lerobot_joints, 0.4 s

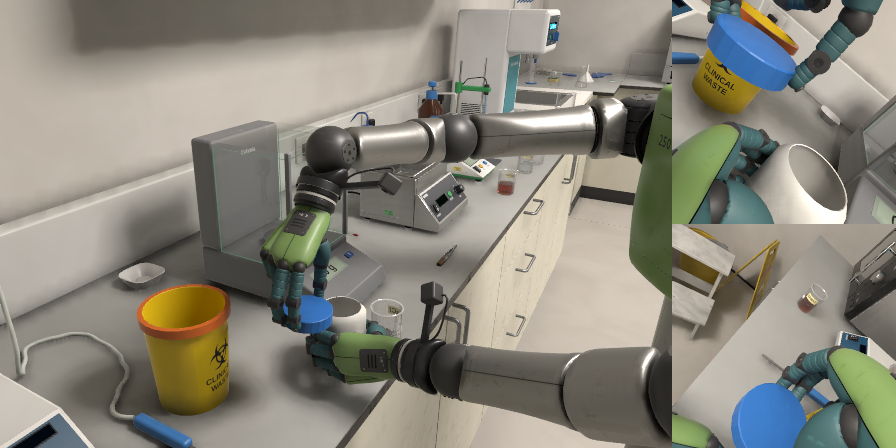R joints 85 6 -78 58 87 -61 -13, 660 95 1056, 0 -1 -100, 48 88 -1, 60, tips 15 9 125, 24 85 125, 5 83 125, -10 43 56, -22 41 51. L joints 79 38 -115 98 -42 -32 -152, 605 11 965, 23 -94 -27, -97 -24 1, 71, tips 15 -5 124, 21 -91 126, 4 -91 126, -12 -90 122, -27 -87 109. Camera 623 745 1448, -1 -92 -38, -100 1 0
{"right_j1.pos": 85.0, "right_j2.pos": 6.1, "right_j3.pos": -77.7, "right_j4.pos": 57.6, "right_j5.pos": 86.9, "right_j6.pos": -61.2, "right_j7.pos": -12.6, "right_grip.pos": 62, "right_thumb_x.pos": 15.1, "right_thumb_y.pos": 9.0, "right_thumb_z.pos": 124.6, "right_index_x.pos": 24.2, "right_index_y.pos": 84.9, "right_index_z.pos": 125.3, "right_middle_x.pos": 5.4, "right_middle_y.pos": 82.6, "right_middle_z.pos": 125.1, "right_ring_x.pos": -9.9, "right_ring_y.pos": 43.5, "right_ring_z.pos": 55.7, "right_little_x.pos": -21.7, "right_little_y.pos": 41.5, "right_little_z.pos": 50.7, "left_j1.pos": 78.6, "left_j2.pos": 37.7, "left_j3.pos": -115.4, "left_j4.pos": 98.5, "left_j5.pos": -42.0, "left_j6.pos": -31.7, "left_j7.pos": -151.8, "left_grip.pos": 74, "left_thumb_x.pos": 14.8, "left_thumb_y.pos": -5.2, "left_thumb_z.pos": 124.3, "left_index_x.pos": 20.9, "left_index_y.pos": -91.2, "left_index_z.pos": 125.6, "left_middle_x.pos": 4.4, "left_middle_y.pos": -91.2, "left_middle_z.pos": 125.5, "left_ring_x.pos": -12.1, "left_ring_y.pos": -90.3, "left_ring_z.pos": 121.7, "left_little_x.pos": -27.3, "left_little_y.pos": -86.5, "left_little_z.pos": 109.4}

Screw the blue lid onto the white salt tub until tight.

{"right_j1.pos": 82.2, "right_j2.pos": 13.5, "right_j3.pos": -73.0, "right_j4.pos": 63.6, "right_j5.pos": 94.8, "right_j6.pos": -68.3, "right_j7.pos": -31.4, "right_grip.pos": 47, "right_thumb_x.pos": 18.1, "right_thumb_y.pos": 53.3, "right_thumb_z.pos": 112.9, "right_index_x.pos": 21.1, "right_index_y.pos": 59.8, "right_index_z.pos": 121.3, "right_middle_x.pos": 5.9, "right_middle_y.pos": 61.4, "right_middle_z.pos": 119.9, "right_ring_x.pos": -10.1, "right_ring_y.pos": 42.9, "right_ring_z.pos": 55.8, "right_little_x.pos": -21.3, "right_little_y.pos": 41.5, "right_little_z.pos": 50.8, "left_j1.pos": 78.6, "left_j2.pos": 37.7, "left_j3.pos": -115.4, "left_j4.pos": 98.5, "left_j5.pos": -41.9, "left_j6.pos": -31.7, "left_j7.pos": -151.9, "left_grip.pos": 59, "left_thumb_x.pos": 17.4, "left_thumb_y.pos": -50.3, "left_thumb_z.pos": 115.2, "left_index_x.pos": 20.1, "left_index_y.pos": -63.2, "left_index_z.pos": 123.5, "left_middle_x.pos": 4.9, "left_middle_y.pos": -76.1, "left_middle_z.pos": 123.6, "left_ring_x.pos": -12.3, "left_ring_y.pos": -82.9, "left_ring_z.pos": 121.6, "left_little_x.pos": -27.2, "left_little_y.pos": -86.5, "left_little_z.pos": 109.4}
